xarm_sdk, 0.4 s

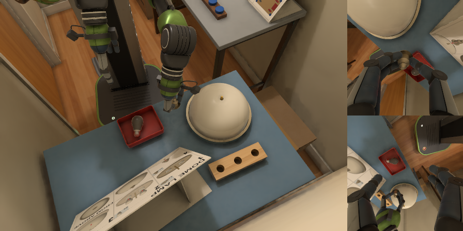R 418 52 293, 0 0 -100, -99 17 0, 100, tips 0 -59 146, 12 58 147, -12 58 147. L 520 218 169, -6 4 -100, 82 -56 -7, 14, tips 0 16 144, 12 -14 146, -12 -17 146. Base. Camera 933 168 868, -46 5 -89, 20 98 -5
right.set_servo_cartesian([418.2, 51.7, 293.5, 179.8, -0.1, -99.9])
right.set_gripper_position(671)
right.move_thumb(0.0, -58.9, 145.7)
right.move_index(11.5, 57.6, 146.7)
right.move_middle(-11.5, 57.9, 146.5)
left.set_servo_cartesian([519.7, 218.1, 168.6, -176.0, 0.0, 55.5])
left.set_gripper_position(93)
left.move_thumb(0.0, 15.6, 144.2)
left.move_index(11.5, -14.1, 145.7)
left.move_middle(-11.5, -16.7, 145.9)
base.move(0.0, 0.0, 0.0)

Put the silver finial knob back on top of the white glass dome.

right.set_servo_cartesian([418.1, 51.8, 329.5, 179.8, -0.1, -99.8])
right.set_gripper_position(674)
right.move_thumb(0.0, -59.1, 145.6)
right.move_index(11.5, 57.6, 146.5)
right.move_middle(-11.5, 58.2, 146.5)
left.set_servo_cartesian([519.5, 217.9, 204.9, -176.0, 0.0, 55.5])
left.set_gripper_position(0)
left.move_thumb(0.0, -7.5, 133.2)
left.move_index(11.5, 4.0, 137.7)
left.move_middle(-11.5, 5.4, 136.9)
base.move(0.1, 0.0, 0.0)
